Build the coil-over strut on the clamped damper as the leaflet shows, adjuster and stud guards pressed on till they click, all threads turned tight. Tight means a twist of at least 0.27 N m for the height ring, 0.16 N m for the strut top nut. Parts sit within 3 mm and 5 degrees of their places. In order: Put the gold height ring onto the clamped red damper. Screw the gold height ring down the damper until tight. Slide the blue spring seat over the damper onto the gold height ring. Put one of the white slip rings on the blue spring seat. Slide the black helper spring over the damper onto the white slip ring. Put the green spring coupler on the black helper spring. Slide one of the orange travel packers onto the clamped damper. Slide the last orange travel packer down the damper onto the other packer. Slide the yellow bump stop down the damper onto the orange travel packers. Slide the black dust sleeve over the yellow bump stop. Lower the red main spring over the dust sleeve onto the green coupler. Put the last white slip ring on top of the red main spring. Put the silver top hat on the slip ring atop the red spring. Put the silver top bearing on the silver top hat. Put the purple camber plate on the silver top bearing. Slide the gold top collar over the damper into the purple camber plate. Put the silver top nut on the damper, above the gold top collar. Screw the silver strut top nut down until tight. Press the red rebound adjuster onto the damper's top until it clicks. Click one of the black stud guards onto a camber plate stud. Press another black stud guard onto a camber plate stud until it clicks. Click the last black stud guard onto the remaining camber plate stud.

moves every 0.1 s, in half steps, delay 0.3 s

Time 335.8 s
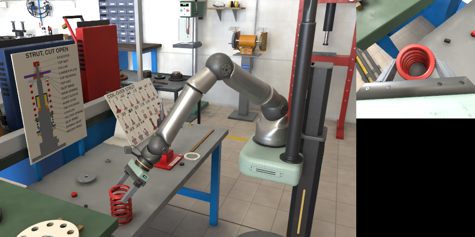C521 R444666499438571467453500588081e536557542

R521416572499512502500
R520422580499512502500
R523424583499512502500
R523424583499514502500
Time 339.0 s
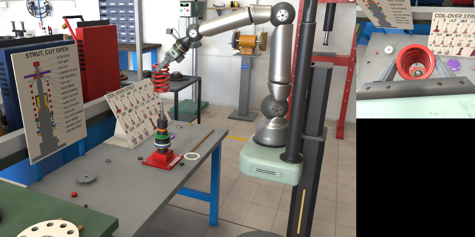C521 R476576618432571518526500596081e602516585

R503586499
R503590499
R503590499
R504590499500500500500
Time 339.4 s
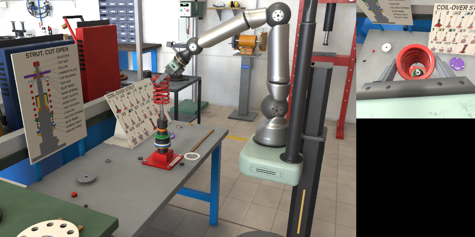C521 R476595618432571519527500596081e596516586

R504590499
R504586501
R502574501
R501558496
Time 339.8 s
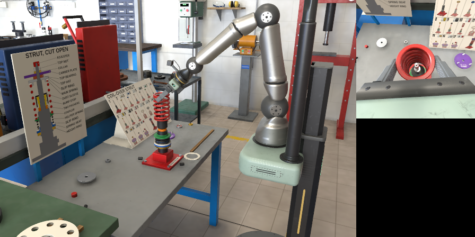C521 R476614618432570519527500596081e587517587

R503540497e470512522
R504526499e481508519
R504510501e493506508
hold
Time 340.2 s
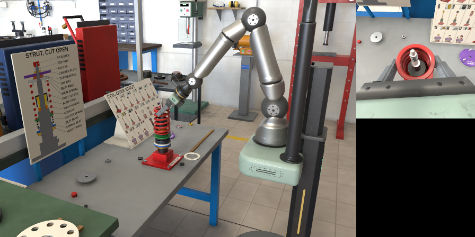C521 R476631618432571519527500596081e574521594

R501498498
R501498498
R501502498500500500513
hold
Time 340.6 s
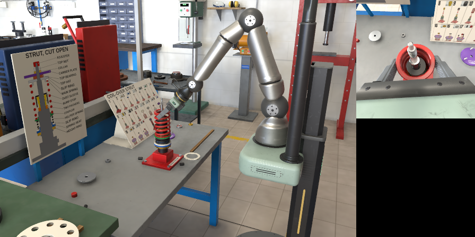C521 R477632619431570519527500596081e573521595

hold
R500500500
R504498499
R530492493
R559486488499500497500
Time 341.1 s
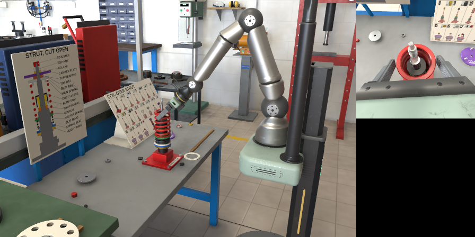C521 R477633618431570519527500596094e573521595

R580488493494504485500
R587502505492506472500
R574544518490508467500
R555586524487510464500
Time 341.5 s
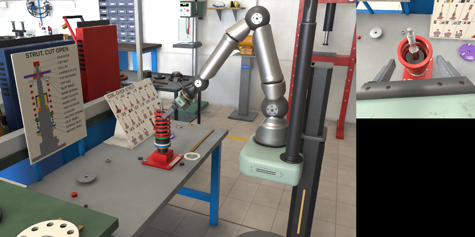C521 R488630617435574518528501596094e583518592

R544606527487512464500
R542606524488510465508
R542604524486510466500
R539604523486510466500
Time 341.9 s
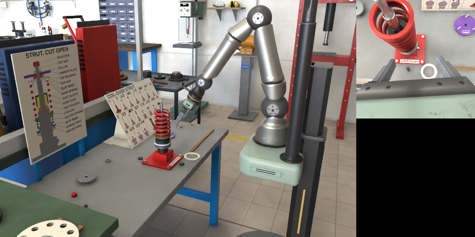C521 R500643621454588515534501594094e581519592

R539600521486510466500
R537594516485508468500
R532580517487508475500
R525562513490506480500
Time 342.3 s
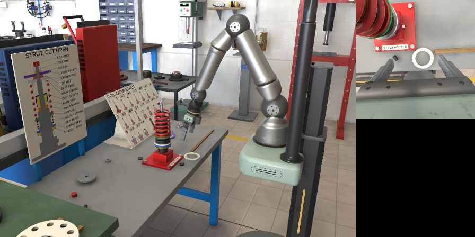C521 R509666626480598508541501591102e561527601

R513534504
R504510501499502497500
hold
R499498502500500500500
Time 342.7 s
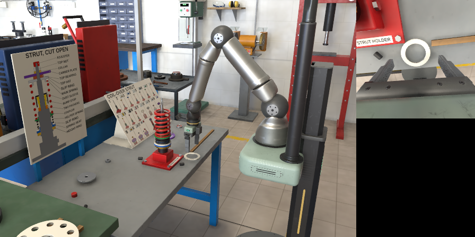C521 R516683629499600500546501589102e545540611

R498504499
R499526497
R499548497501500498500
R498548499
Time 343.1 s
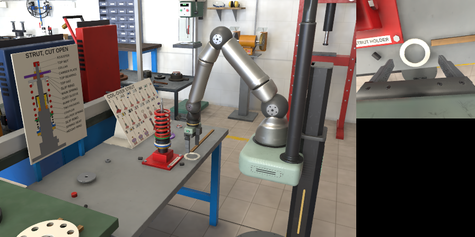C521 R516683629499600500546501589102e545540611

R498536499
R500522500
R500510500
R500502500
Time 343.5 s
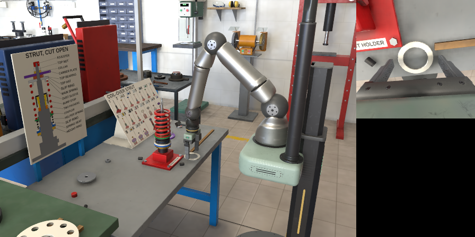C521 R515692629500600500546500589102e540546613

hold
R500500500500500500460
R500500500500500500460
R500500500500500500460
R500500500500500500490
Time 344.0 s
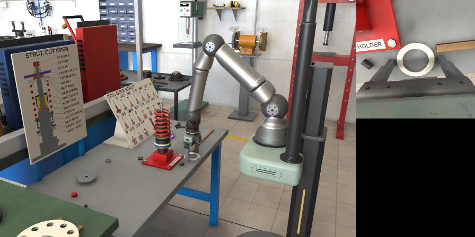C521 R515694629500600500546500589102e538549615

R500496500500500500490
R500476500500500500490
R500454500
R498430499
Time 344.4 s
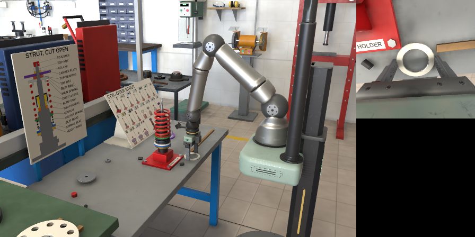C521 R515694629500600500546500589083e538549615

R494414498
R490406497501502498500e550444449
R486404498e552450450
R480402496e554456457
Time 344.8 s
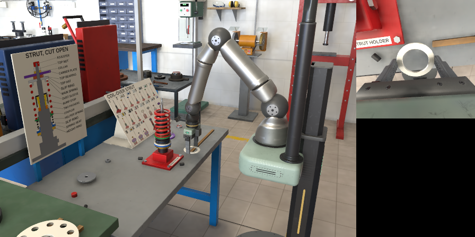C521 R515679629499600500546500589083e547538608

R478404495498502499500
R477404493
R477404493
R477404494
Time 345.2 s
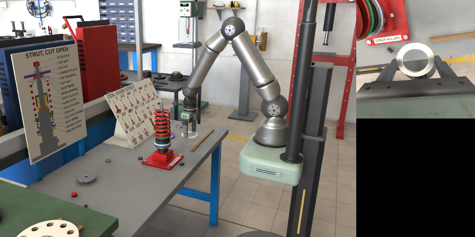C521 R512660628500600500547500588083e556530600

R477404494
R477404493500502500500
R475404492
R473406493
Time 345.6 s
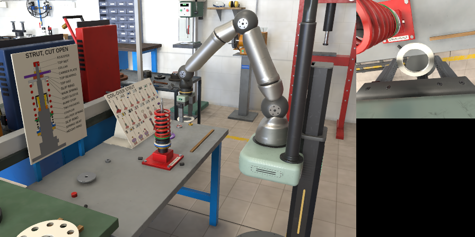C521 R506638626500600500548500588083e568523595

R471408493
R458416488
R442428483500498500500
R427456480501496498500
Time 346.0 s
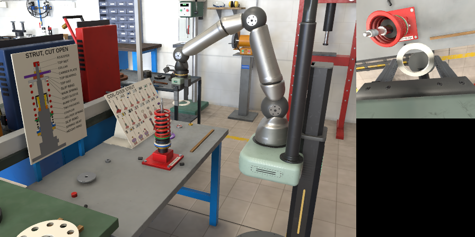C521 R500614624500600500549500587083e577520591

R421480478500496500500
R430498481
R448506485
R471506491
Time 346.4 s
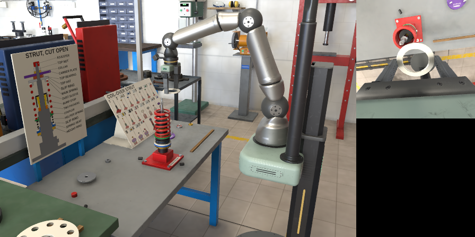C521 R485603620500600500547500588083e568523591

R492502498500498500500
hold
hold
hold
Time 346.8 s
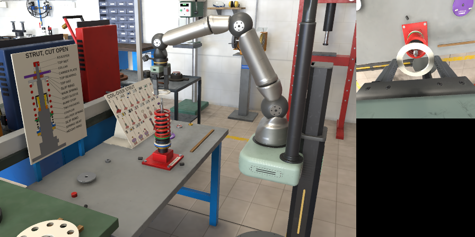C521 R478604618500600500546500589083e562525592

R500500500
R500512500
R500532500
R500554500
R499568502
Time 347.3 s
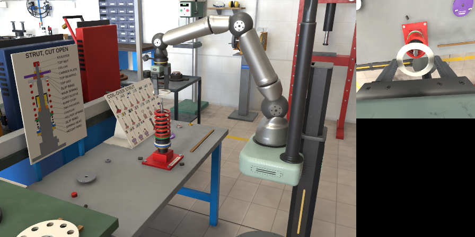C521 R478604618500600500546500589083e562525592

R499570502
R500564500
R501552498
R498534499
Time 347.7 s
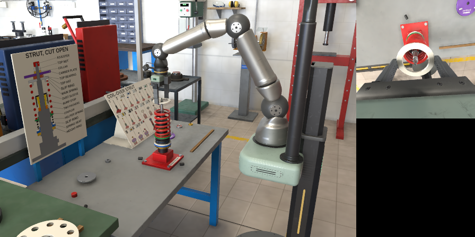C521 R478618618500600500546500589083e558527592

R500518500
R500508500
hold
hold
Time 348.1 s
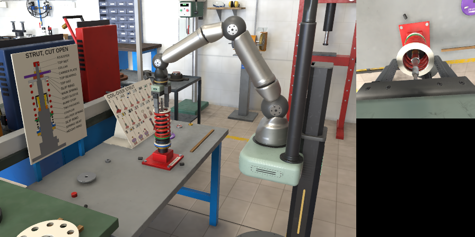C521 R478626618500600500546500589083e556529593

R500500500500500500513
hold
hold
hold
R500484500
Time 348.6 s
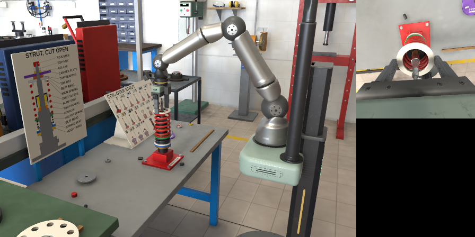C521 R478627618500600500546500589096e556529593

R500454500
R488436492501498503500
R466438482504494508500
R444468471506488513500
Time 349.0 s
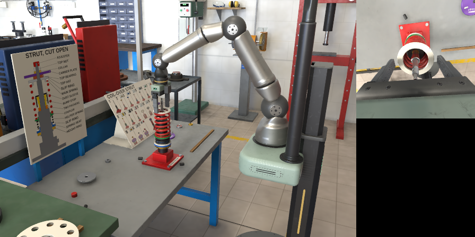C521 R478624618500600500546500589096e556529593

R430516464508484515500
R421552459509484518500
R421564459508484520500
R423564460506484521500
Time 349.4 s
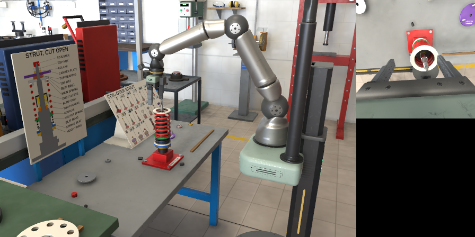C521 R469615613493600503540500592096e558528591

R423564460505484523500
R423564460505484523506
R423564460506486521500
R423566460506486521500
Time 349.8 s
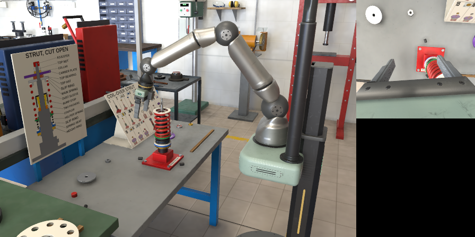C521 R449630603476597507527500596096e545536588

R423564458503486522500
R423564458503488522500
R421564457503488522500
R423564458503486524500
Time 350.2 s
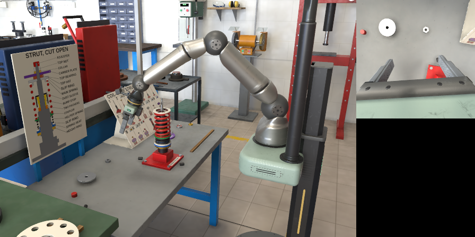C521 R434643595462592507517500599102e537543585

R425562459501488523500
R423562458501488521500
R421564457501488521500
R425562459501488523500
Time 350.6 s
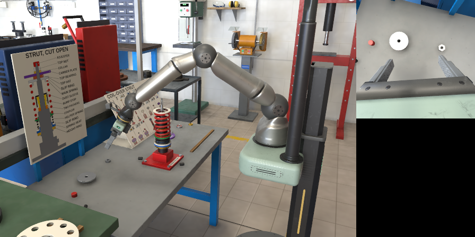C521 R415658584446584504507500600102e523559581

R427560459499488523500
R434554464499490521500
R446546472499494516500
R465530478499496510500
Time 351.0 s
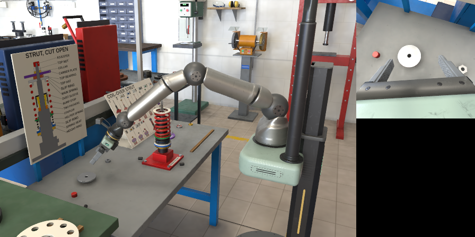C521 R400670576434575499498500600102e516573579

R484512492500498506500
hold
hold
hold
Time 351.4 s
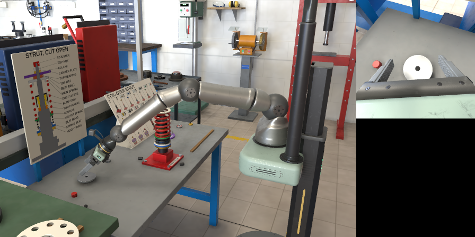C521 R390679570427568496494500600102e510591578

hold
R503526503
R507552504
R505552504
R501536503
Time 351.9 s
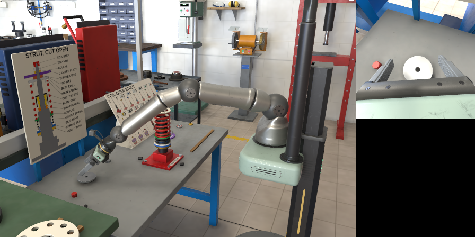C521 R390678570427568496494500600102e510591578

R500522500
R500510500
R500502500
R500502500500500500460
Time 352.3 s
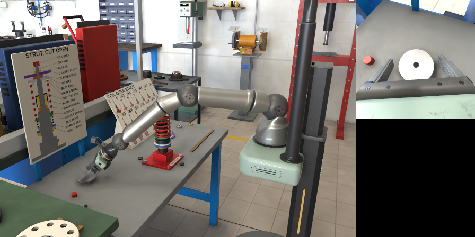C521 R391688571427568496494500600102e509597578

R500502500500500500460
R500500500500500500460
R500500500500500500490
R500496500500500500490
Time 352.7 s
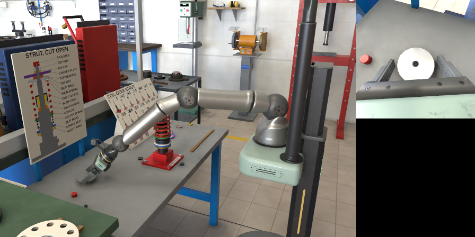C521 R391690571427568496494500600083e509599578

R502474501500500500490
R505450504
R520428511500502500500
R537418521
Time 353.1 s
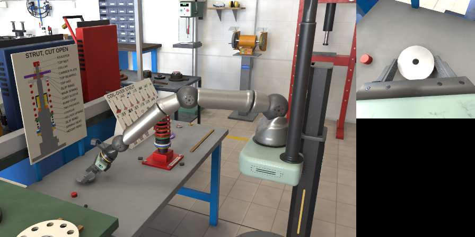C521 R391689571427568495494500600082e509598578

R550416527500504500500
R559420532501506498500
R561420533501506498500
R562420535500506500500
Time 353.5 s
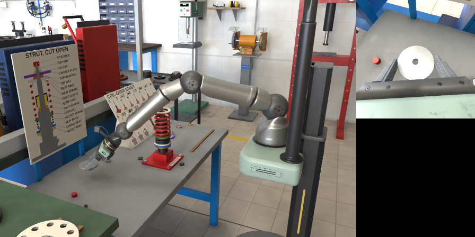C521 R397673574427568496495500600082e512583579

R564422536500506500500
R565422534501508498500
R562422535501508498500
R562422535500506500500
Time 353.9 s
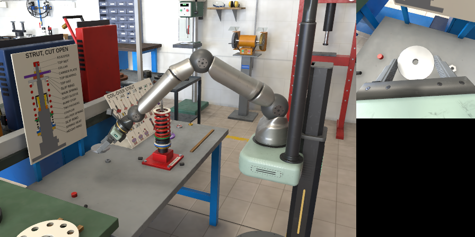C521 R411655581427568500500500600082e522560581

R563422538500508500500
R564422536500508500500
R563422533500508500500
R563422538500508500500
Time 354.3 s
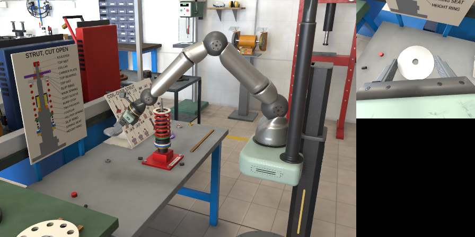C521 R425638589427568504505500600082e536543583

R562422535501508498500
R562420535501510498500
R564422536500510500500
R567426539500510500500
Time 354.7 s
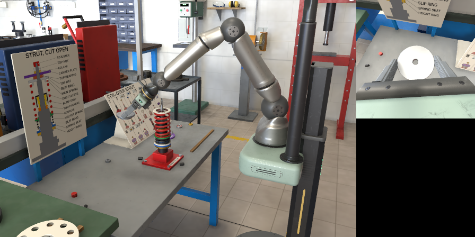C521 R441619598427568509512500599082e558527585

R574436543500512500500
R580450545500512500500
R584468546500510500500
R579486547500510500500
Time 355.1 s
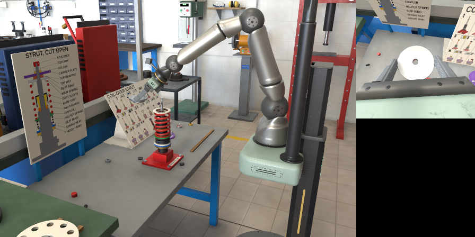C521 R456603607428568515520500598082e577520584

R565498538
R549504529
R526504517
hold
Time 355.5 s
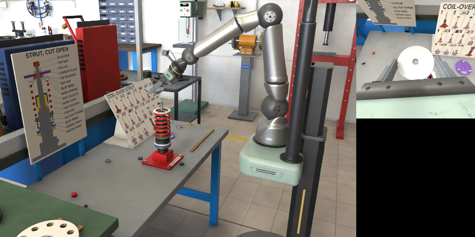C521 R472598615429568519526500596082e590517585

R500500500
hold
hold
hold
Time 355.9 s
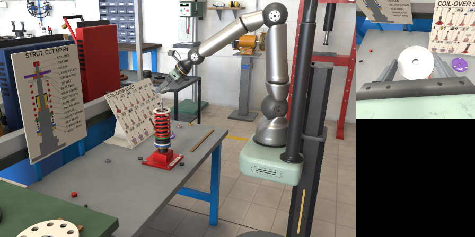C521 R476599618429568520526500596082e595516586

R504506499498500499500
R506514500
R506532500
R503546499
R501544498
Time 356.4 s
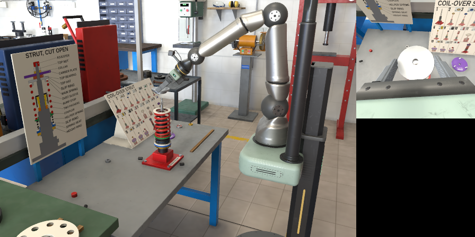C521 R477600618429568519527501596082e595516586

R500536500
R501526503e486502517
R501520503e493502523
R502518501e494502523
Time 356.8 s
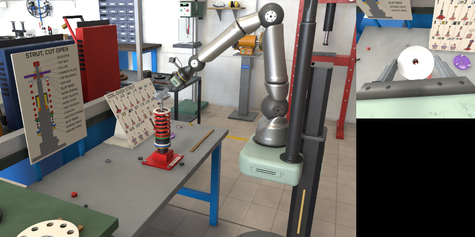C521 R477608618430568519527500596082e590517586

R501530498e486506529
R500546500e477510539
R498546499e475510538
R498536499e478508529
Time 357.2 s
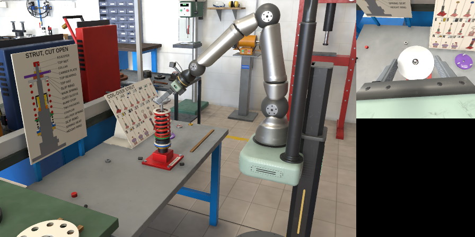C521 R478614618429568519527501596082e587517592

R500522500e486504517
Re494502504
hold
hold
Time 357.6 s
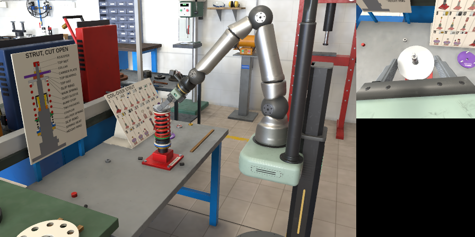C521 R477623618429568519527501596082e582519598

R500500500500500500513
hold
hold
hold
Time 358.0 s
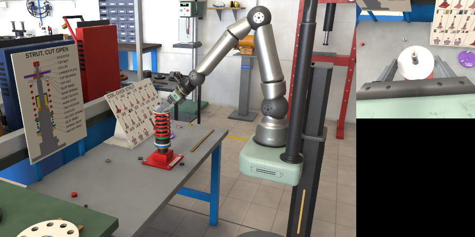C521 R478624618429568519526501596082e582519598

R507498498
R532490492
R554484490
R554484503500504500500
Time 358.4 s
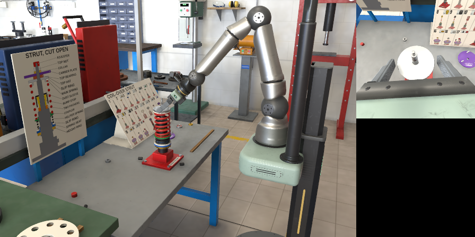C521 R477624618429568519526501596095e582519598

R543488516498506499500
R540488519498508499500
R544488527501510498500
R547486549501514498500
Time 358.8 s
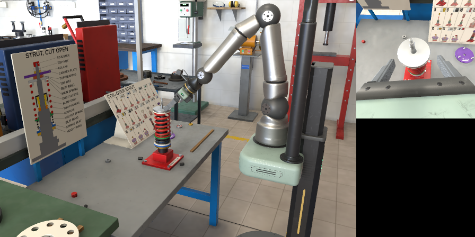C521 R488621618430568520528501596095e592517590

R550486578499522497500
R540498585499524497500
R524512581499522497500
R516518575499518497462
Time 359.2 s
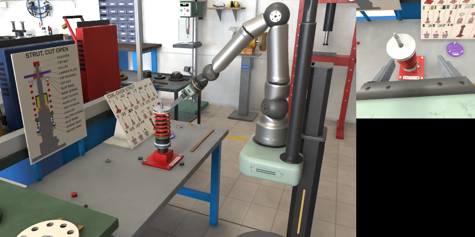C521 R496618625432569526535500594095e597516583

R510520560499514497500
R505522550501512498500
R503524547501512498500
R504526552499512497500e476508542
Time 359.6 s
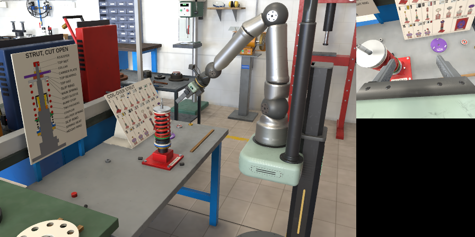C521 R503620644439571535551501586062e594517591

R502536570499514497500e466514558
R501550587497516495500e452522570
R497558587496514494500
R495558587496514494500
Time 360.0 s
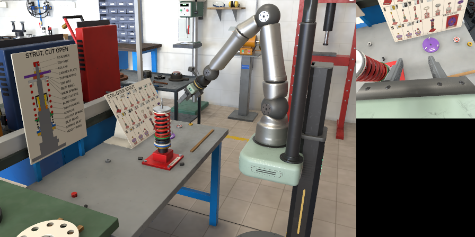C521 R503625654443572539557501582057e590518597

R494558589496514494500
R493558586496512494500
R495560587494512494500
R495560585494512494500
